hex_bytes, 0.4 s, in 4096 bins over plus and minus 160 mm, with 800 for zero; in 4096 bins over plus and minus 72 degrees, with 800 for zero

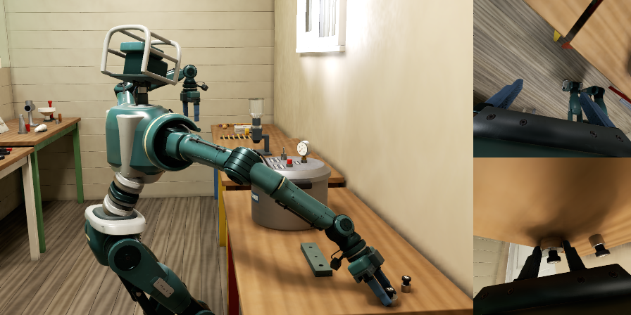R 383 608 1157, 56 76 -32, 50 0 87, 43. L -212 278 2243, 0 100 0, 49 0 -87, 110. Base. Camera 629, 0 20 98, 100 1 0

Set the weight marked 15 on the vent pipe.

7E98067E2800800800FFF800800800800800800000800800800
